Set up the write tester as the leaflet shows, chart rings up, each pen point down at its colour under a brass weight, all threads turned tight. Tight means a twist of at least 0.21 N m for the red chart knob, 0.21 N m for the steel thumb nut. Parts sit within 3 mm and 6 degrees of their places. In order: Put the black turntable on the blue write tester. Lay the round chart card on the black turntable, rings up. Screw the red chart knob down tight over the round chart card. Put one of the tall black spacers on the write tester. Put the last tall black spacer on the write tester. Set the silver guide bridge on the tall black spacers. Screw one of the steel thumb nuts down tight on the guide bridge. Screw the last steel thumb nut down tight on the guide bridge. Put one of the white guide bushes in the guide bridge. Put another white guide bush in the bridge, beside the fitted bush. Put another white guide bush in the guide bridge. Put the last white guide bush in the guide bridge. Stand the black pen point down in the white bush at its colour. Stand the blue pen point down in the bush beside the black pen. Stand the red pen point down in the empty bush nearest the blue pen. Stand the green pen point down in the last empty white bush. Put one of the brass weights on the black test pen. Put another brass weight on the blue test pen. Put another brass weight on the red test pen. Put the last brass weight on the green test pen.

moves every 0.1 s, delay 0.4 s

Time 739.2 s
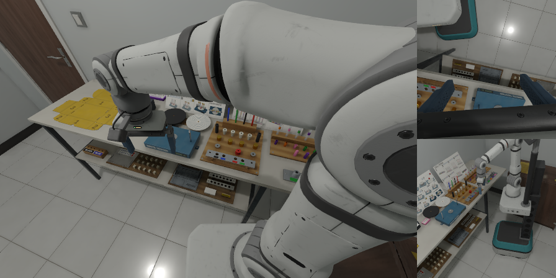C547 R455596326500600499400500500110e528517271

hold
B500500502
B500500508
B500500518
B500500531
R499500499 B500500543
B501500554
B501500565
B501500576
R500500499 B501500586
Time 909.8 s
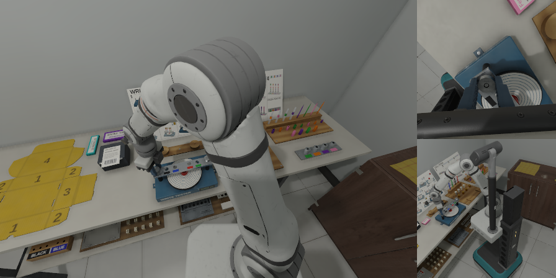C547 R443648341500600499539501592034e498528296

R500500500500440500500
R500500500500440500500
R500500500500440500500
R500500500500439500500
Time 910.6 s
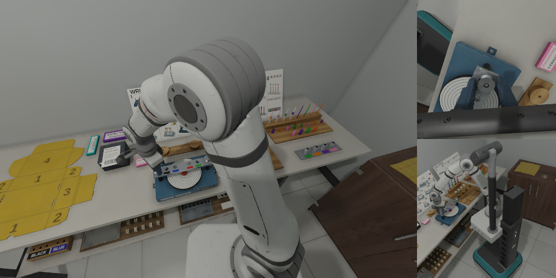C547 R443648341500600499415501553034e498528296

R499499500500440499500
R500500500500440499500
R500500500500440500500
R501500500499440500500
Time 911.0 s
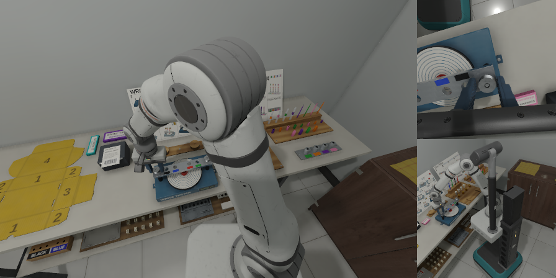C547 R443648341500600499405500470034e498528296

R500500500500440500500
R500500500500439500500
R500500499500439500500
R500499500500440500500
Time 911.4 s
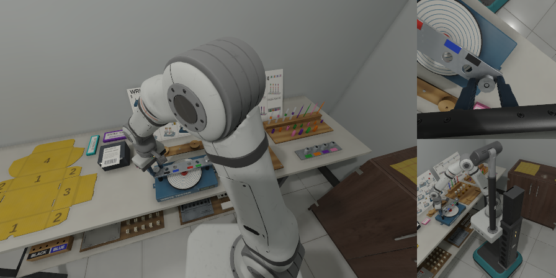C547 R443648341501600499461499408034e498528296

R500500500500440500500
R500500500500440500500
R500500500500440500500
R500500500500440500500
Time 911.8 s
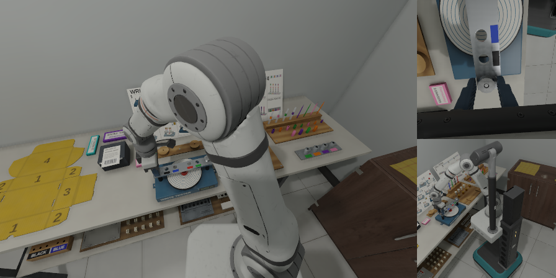C547 R443648341501600499546499411034e498528296

R500500500500444500484
R500500500500463500500
R500499500500485500500
R500499500500497500500
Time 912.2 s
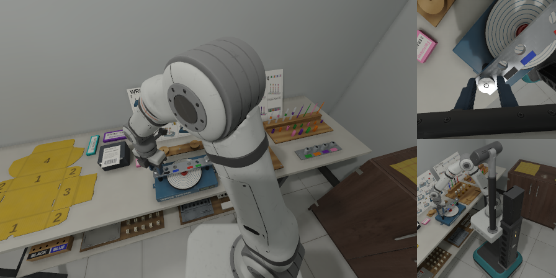C547 R443648341501600499597499477034e498528296

hold
hold
R500499500500500500490
hold
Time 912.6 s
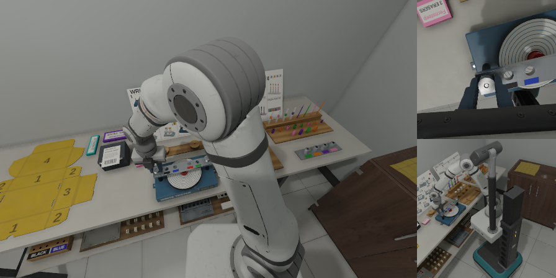C547 R443648341501600499599500511025e498528296

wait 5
R500498500500523500500
R500499500500547500500
R500499500500558500500
R500499500500558500500
R500499500500558500500
R500499500500558500500
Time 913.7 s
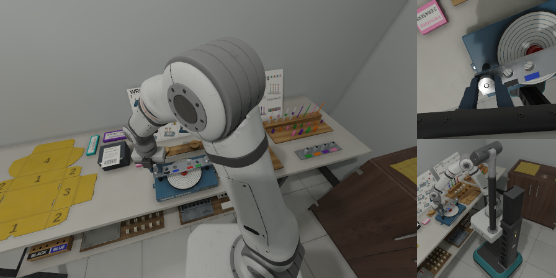C547 R443648341501600499598499479025e498528296

R500499500500558500500
R500499500500558500500
R500499500500558500500
R500499500500558500500
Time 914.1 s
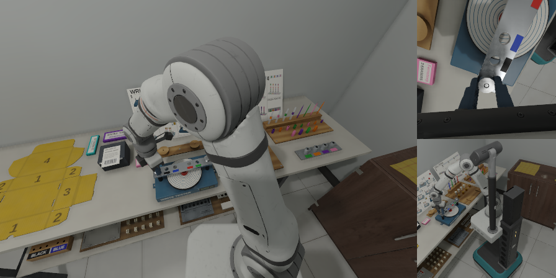C547 R443648341501600499550499413025e498528296

R500499500500558500500
R500499500500558500500
R500499500500558499500
R500499500500558499500
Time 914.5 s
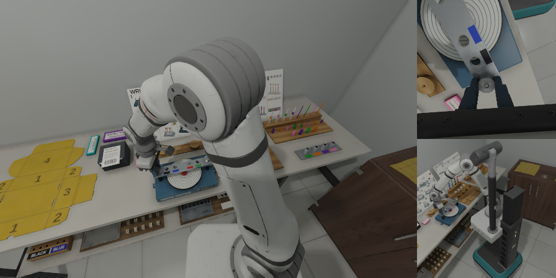C547 R443648341500600499469499405025e498528296

R500499500500558500500
R500499500501556500500
R500499500501543500500
R500499500500528500500
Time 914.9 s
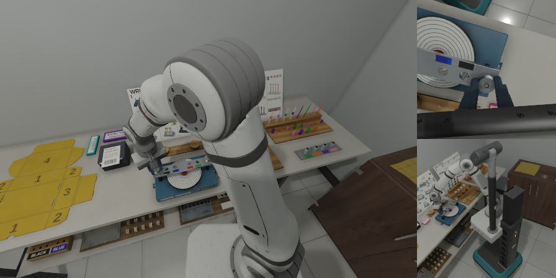C547 R443648341501600499409500460025e498529297

R500499500500521500500
R500499500500519500500
R500499500500519500500
R500499500500519500500
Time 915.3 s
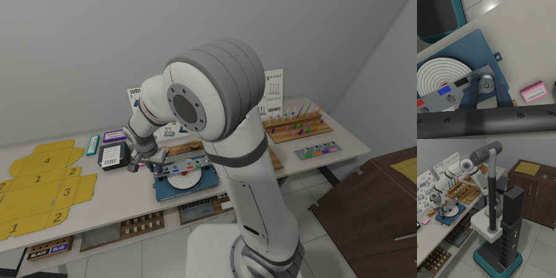C547 R443648341500600499402501521025e498528296

R500498500500519500500
R501498500500518500500
R501498500500511500500
hold
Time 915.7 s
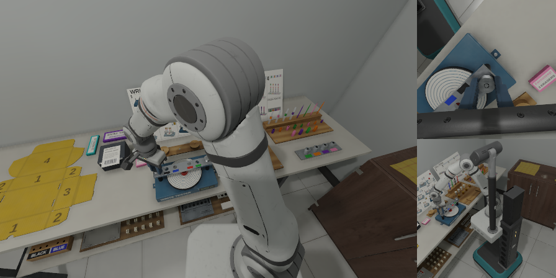C547 R443648341500600499412501547025e498528296

hold
R501498500500507500500
R501498500500512499500
R501498500500515499500
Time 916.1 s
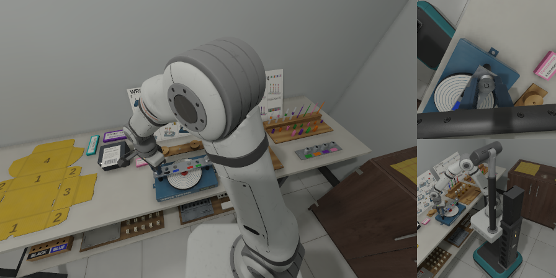C547 R443648341500600499421501561025e498528296

R500498500500514500500
R500499500500510500500
hold
hold
